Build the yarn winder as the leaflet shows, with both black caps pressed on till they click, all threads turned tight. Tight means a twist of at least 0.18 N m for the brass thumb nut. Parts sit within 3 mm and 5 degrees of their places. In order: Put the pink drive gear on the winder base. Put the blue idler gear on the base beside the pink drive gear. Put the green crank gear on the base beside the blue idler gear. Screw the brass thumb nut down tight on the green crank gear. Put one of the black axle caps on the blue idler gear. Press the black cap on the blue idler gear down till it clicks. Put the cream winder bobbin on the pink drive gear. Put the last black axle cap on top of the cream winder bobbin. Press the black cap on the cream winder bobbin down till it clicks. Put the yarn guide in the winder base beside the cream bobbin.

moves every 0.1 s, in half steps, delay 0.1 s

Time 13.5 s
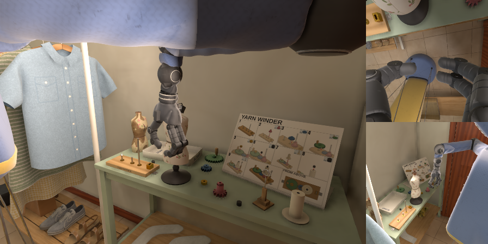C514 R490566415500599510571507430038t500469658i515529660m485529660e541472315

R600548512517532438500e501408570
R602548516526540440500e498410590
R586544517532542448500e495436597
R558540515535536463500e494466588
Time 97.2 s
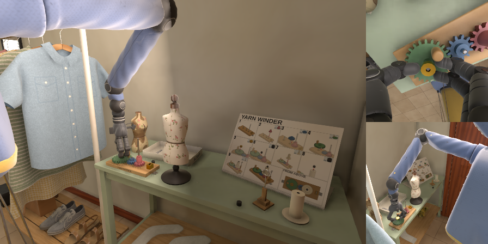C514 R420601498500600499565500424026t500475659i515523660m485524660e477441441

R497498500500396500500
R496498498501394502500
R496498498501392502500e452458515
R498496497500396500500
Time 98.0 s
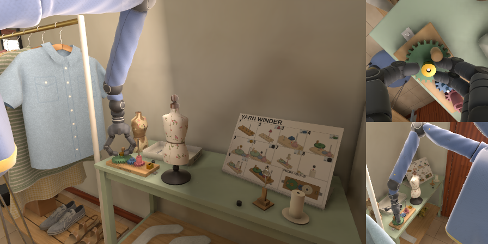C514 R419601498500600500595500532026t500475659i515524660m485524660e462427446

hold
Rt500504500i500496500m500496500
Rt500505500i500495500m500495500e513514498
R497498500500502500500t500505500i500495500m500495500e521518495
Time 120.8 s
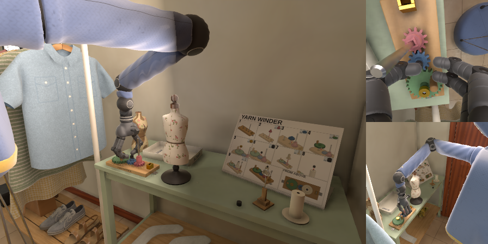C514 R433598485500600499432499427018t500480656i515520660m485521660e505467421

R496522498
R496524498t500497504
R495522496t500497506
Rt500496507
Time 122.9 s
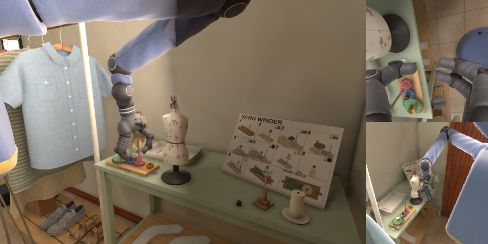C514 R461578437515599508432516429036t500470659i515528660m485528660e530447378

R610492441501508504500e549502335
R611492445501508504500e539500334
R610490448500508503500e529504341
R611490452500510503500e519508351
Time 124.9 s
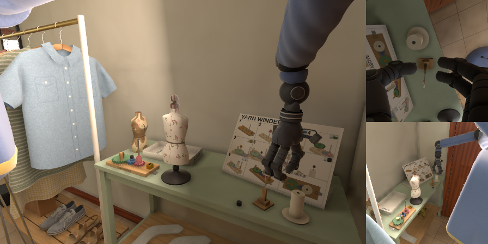C514 R583577395500600501416500446036t500470659i515528660m485528660e538452302

R548528495499502498500
R520532498
R503520500
hold
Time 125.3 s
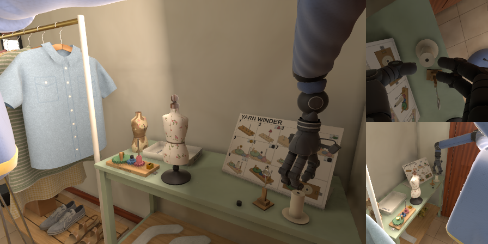C514 R593584394499600500415499447036t500470659i515528660m485528660e539456308

hold
hold
hold
hold
R498512501t500494500i500506500m500506500e503504518
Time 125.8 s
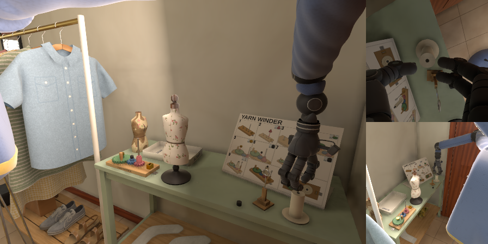C514 R593584394500600500415500447036t500470659i515528660m485528660e539456308

R500528500
R500540500
R499546498
R499544498500500500500
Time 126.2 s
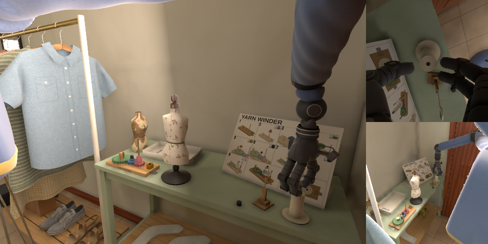C514 R593591394500600500415500447047t500464659i515534660m485534660e540459311

R499538498
R497526500
R494518499
R496506501
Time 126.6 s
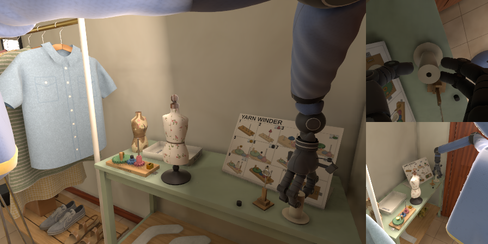C514 R594599394499600500415499447048t500464659i515534660m485534660e540463312

R497500500
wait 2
Rt500504500i500496500m500496500
Rt500505500i500495500m500495500
Ri500495500m500495500
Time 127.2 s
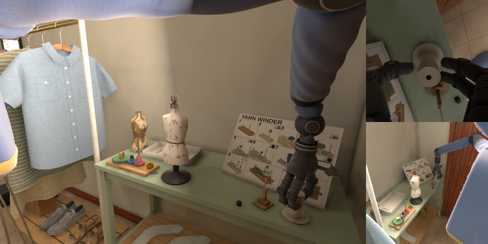C514 R593600394500600500415500447045t500465659i515533660m485533660e540463312

Rt500506500i500495500m500495500
Rt500505500i500495500m500495500
Ri500495500m500495500
Rt500503500i500495500m500495500
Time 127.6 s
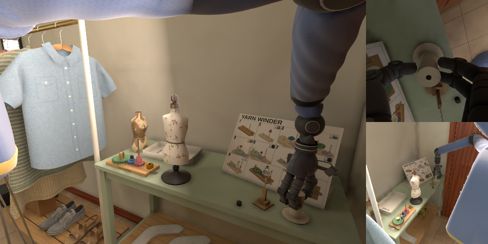C514 R593600394500600500415500447033t500472659i515527660m485527660e540463312

Ri500495500m500495500
Rt500498500i500498500m500499500
Rt500501499i500498499m500498499
Rt500506496i500496497m500495497
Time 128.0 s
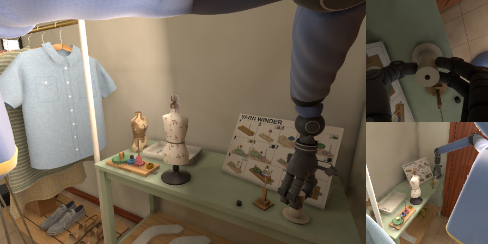C514 R593600394500600500415500447030t500472659i515524661m485524660e540463312

Rt500510495i500494496m500493496
Ri500494497
Rt500509497i500492497m500492497
hold
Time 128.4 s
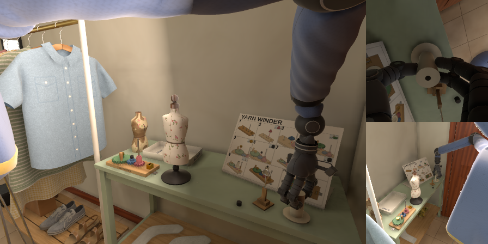C514 R593600394500600500415500447027t500474657i515523659m485523660e540463312

hold
R492474499
R480450497
R447440491502502499500
R415446484502502496500e489480437
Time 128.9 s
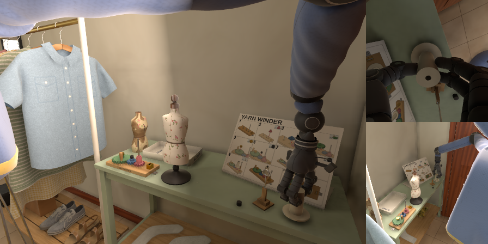C514 R591594393500600500415500447027t500474657i515523660m485523660e539460306

R396452486502502496500e487482433
R390456495503502498500e488488445
R390462505e490490458
R391462512504500499500e491492474
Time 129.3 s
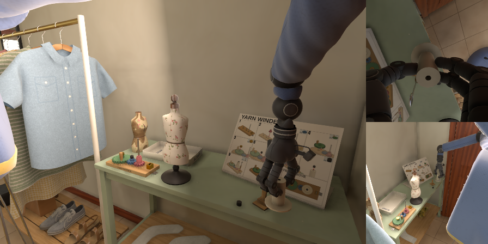C514 R573586391503600502414504448027t500474657i515523660m485523660e537456295

R389464520
R388462526503500498500
R390466532503498498500
R392468538503498498500e504486519
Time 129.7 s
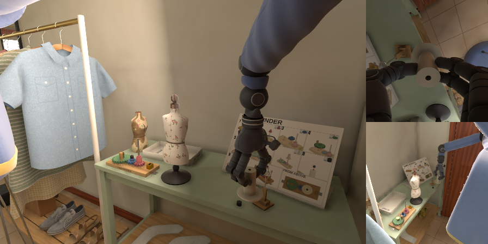C514 R547578395506600505415508449027t500474657i515523660m485523660e536454291

R394470541502496499500e507484534
R395470546502496499500e509484540
R396472547503496498500e509486550
R397470549e509480557
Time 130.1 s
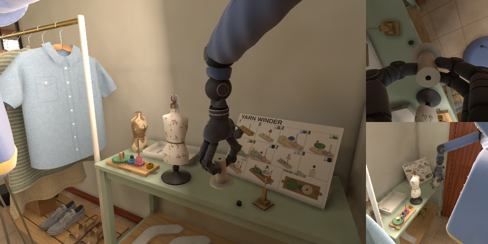C514 R529573403508599507416511447027t500474657i515523660m485523660e537451297

R398470551502496499500e508480570
R397472552502496499500e507478579
R397474552503496498500e505480583
R397472552503496498500e502480589
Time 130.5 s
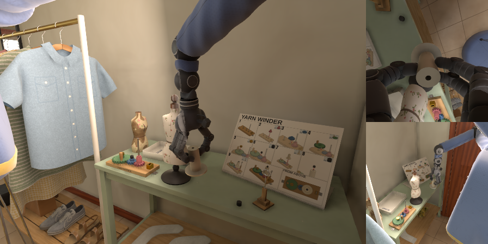C514 R505566415510599509418514445027t500474657i515523660m485523660e539444319

R397472549502494499500e497478596
R398474551500494500500e491472605
R401474554500496500500t500508498m500491496
R401472558500496500500
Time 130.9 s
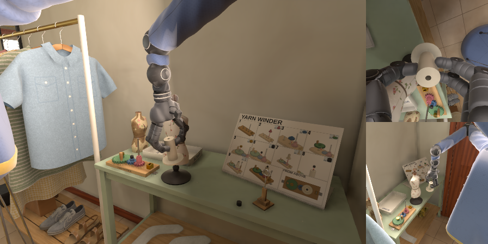C514 R484561426512599511420516442027t500474657i515523660m485523660e537438343

R405474563498496501500
R410476567498496501500e468476614
R416478575497494502500e461470611
R421480581496494505500e446446607
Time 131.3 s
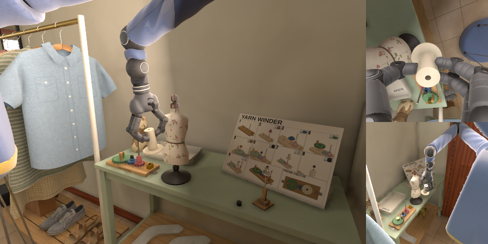C514 R465556440512599510422516440027t500474658i515523660m485523660e529431369

R428480588496496505500e445452601
R437482594496496505500e450476592
R442486598495496506500e457500585
R446490600493496507500e458508582
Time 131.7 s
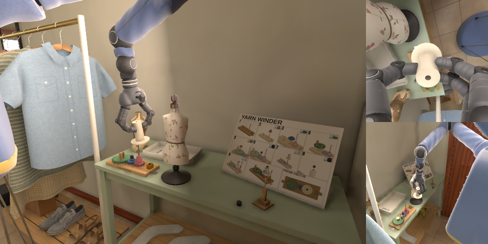C514 R452553456509599507423511437027t500474658i515523660m485523660e519424387

R447492602493496507500e457514580
R451496599495496506500e456514576
R453500593496496508500e457516567
R458504579497496507500
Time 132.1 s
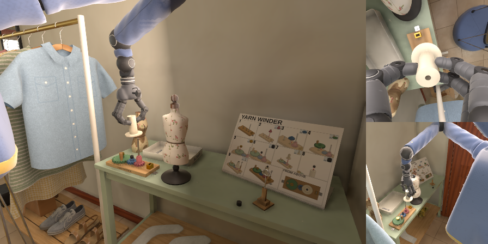C514 R440553480503600501425503434027t500474658i515523660m485523660e506426409

R471512555498498504500
R482518533
R490514514
hold
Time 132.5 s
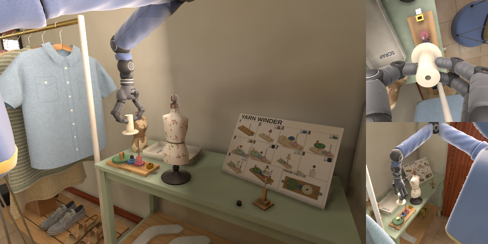C514 R435556490500600499425499433027t500474658i515523660m485523660e502430416

hold
hold
R513498488501498502500
R531500475500498503500
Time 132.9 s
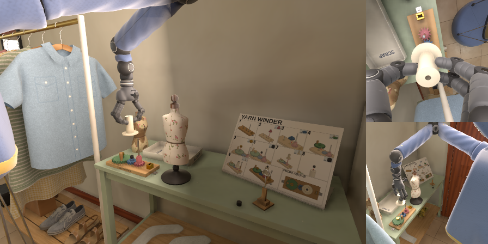C514 R435556491500600500425499433027t500474658i515523660m485523660e502430416

R544500466498500504500
R544502466
R533512477
R515522487498500501500e513514488
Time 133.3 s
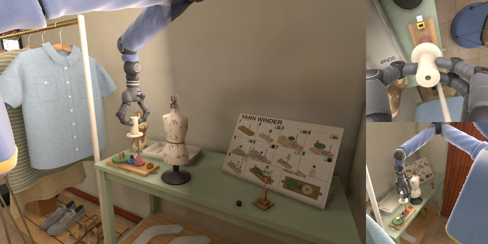C514 R443557484497600499426497433027t500474658i515523660m485523660e509431407

R502520496
R497512500
R497508500
R497506500
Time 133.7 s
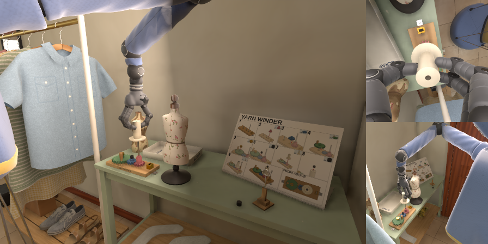C514 R446561483497600498426496433027t500474658i515523660m485523660e511433406

R497506500
R497506500
R497504500
hold
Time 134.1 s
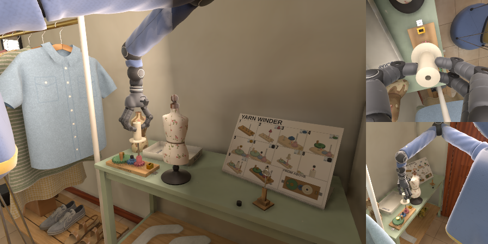C514 R446563483497600498426496433027t500474658i515523660m485523660e511435406

hold
Rt500507498m500490495
R497500500
R496516501
R496536501
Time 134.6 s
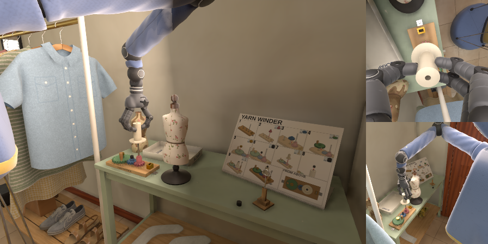C514 R446563483497600498426496433027t500474658i515523660m485523660e511435406

R497552500
R497560500
R497556500e501540512
R496546501e501532509
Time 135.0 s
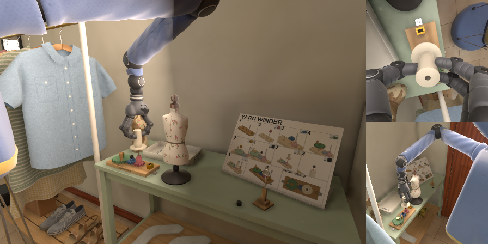C514 R446573483497600498426496433027t500474658i515523660m485523660e511442409

R496534501e500524507
R496524501
hold
R497502500
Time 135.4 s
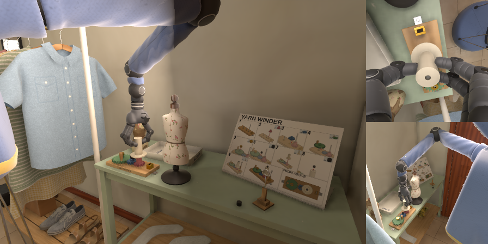C514 R446582483497600498426496433027t500474658i515523660m485523660e511447411

hold
hold
Rt500509496m500492497
R496500501500502500500
R497500500500504500500
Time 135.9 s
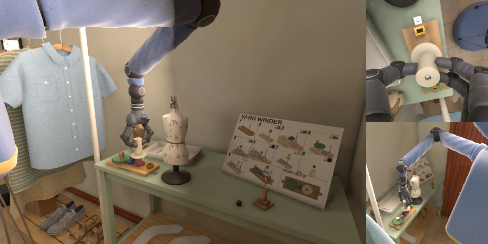C514 R446582483497600498426496433026t500474658i515523660m485523660e511447411

R497500500500506500500
hold
R497502500500504500500
R497502500502508499500
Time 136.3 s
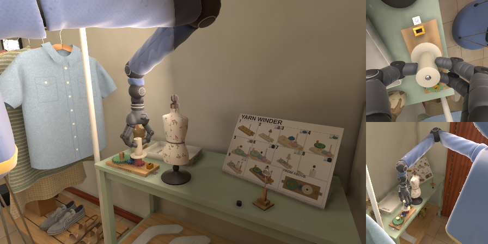C514 R446582483496600498424496436026t500474658i515523660m485523660e511448410

R497500500500522500500
R496500501499538498500
R496502501499546498500
R497502500500546500500
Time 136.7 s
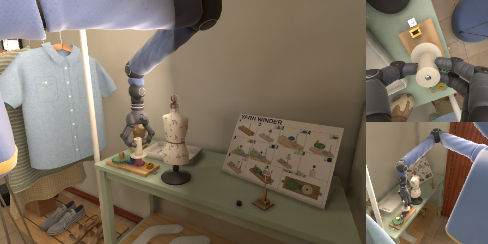C514 R446582483497600499411496455026t500474658i515523660m485523660e513451409

R497500500500546500500
R496500501500546500500
R496502501500546500500
R496502501500548500500
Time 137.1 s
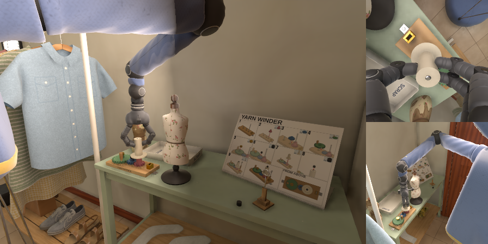C514 R446582483496600500402496482026t500474658i515523660m485523660e514454408

R494500499500546500500
R494502499500546500500
R497502500500546500500
R497500500500548500500
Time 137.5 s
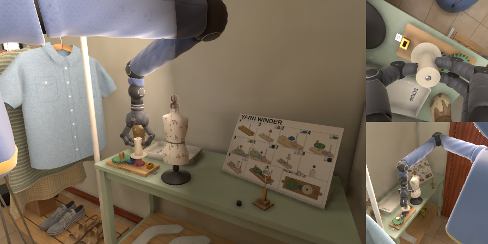C514 R446582483496600502402496520026t500474658i515523660m485523660e516459406

R494502499500548500500
R494502499500546500500
R496500501500546500500
R496502501500546500500
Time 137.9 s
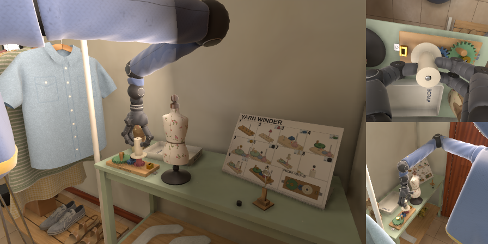C514 R445582482497600503414496551026t500474658i515523660m485523660e517462405

R496502501500546500500
R497502500500546500500
R497500500500548500500
R497502500500546500500
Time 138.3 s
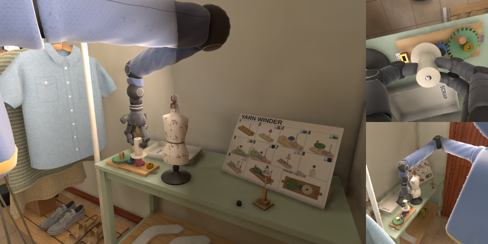C514 R445582482498600504432496574026t500474658i515523660m485523660e517465405

R496502501498546501500
R496502501498546501500
R497500502500548500500
R497502502500548500500
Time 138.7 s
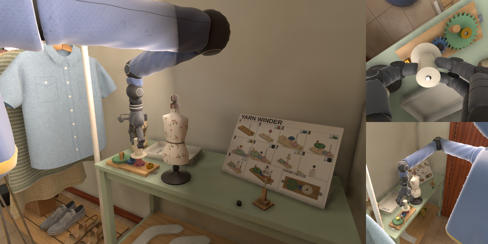C514 R445582483499600504460496592026t500474658i515523660m485523660e518468404

R498502501500546500500
R498502501500542500500
R498502501500528500500
R498502501500512500500
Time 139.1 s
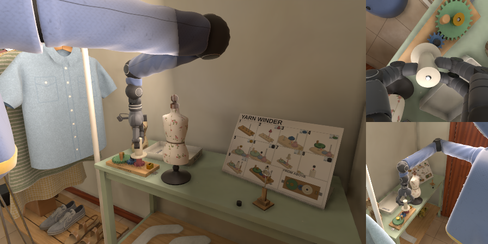C514 R445583483500600504490496599026t500474658i515523660m485523660e518471404

hold
hold
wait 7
R497500500500498500500
R497502500500492500500
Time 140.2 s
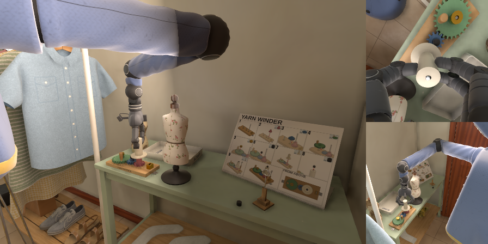C514 R445582483500600504492496600026t500474658i515523660m485523660e518471404

R497502500500480500500
R497502500500468500500
R497502500499462498500
R499500498499462498500
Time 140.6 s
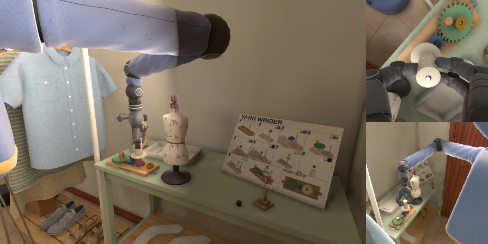C514 R445583483500600504473496596026t500474658i515523660m485523660e518471404

R499500498500462500500
R499502498500462500500
R499502498500462500500
R497502500500462500500
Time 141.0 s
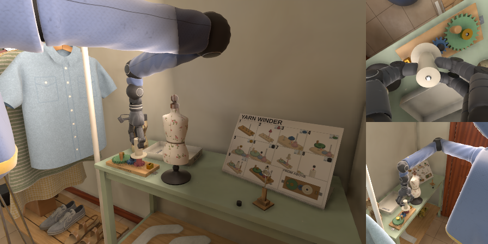C514 R445583482499600504451496587026t500474658i515523660m485523660e518470404

R497500500500462500500
R497502500500462500500
R500502500500464500500
R499500498499464498500
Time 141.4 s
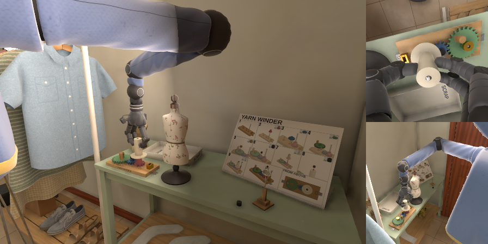C514 R446583482497600503427496568026t500474657i515523660m485523660e518468404

R499500498499462498500
R498498501500462500500
R498500501500462500500
R497502500500462500500
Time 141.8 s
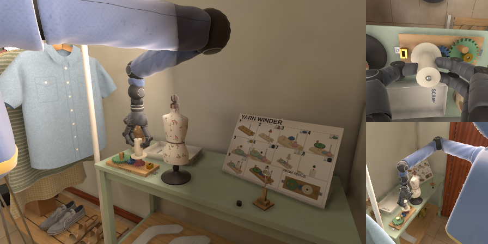C514 R446583482497600502411496546026t500474658i515523660m485523660e518467404

R497502500500462500500
R499502498500464500500
R499502498500464500500
R499504498500462500500
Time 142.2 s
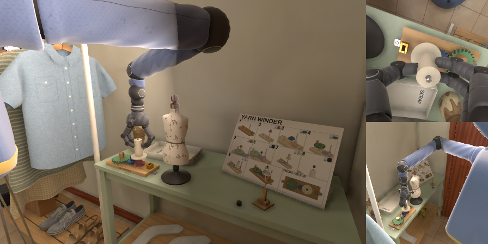C514 R446584482496600501402495521026t500474658i515523660m485523660e517466405

R497498500500510500500
hold
hold
hold
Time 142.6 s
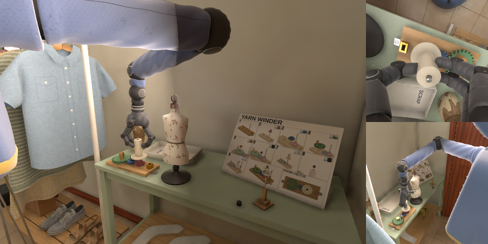C514 R446584482495600501403495525026t500474658i515523660m485523660e518467404

hold
Re498494501
Re498484501
R497498500e496478505
R497500500e495476506
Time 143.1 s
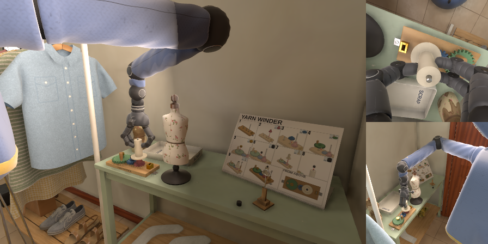C514 R446584482496600501403495525026t500474658i515523660m485523660e517464405

Re495478506
hold
hold
hold
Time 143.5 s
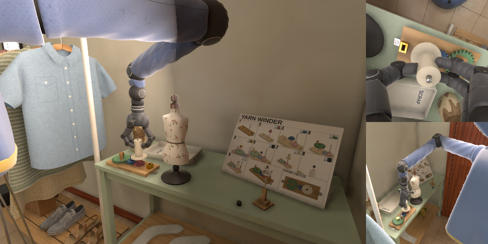C514 R446584482496600501403495525026t500474658i515523660m485523660e516461406

Rt500507497
Rt500503499i500496499m500496499
Rt500499500i500501500m500501500
R497494500t500498500i500502500m500502500
R499474498t500497500i500503500m500504500
R498450494t500496500i500504500m500504500
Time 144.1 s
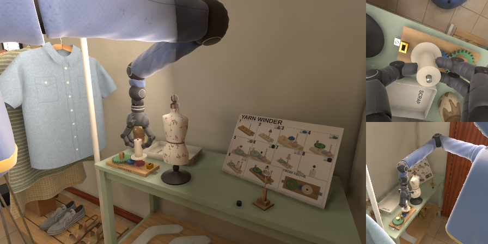C514 R446583482495600501403495525030t500472658i515525660m485525661e517460405

R499434471503500498500t500493500i500508499m500508499
R501434443507502495500t500495500i500507500m500508499
R518454416508506494500e540470425
R533482402508508494500t500499501m500502500e550484405
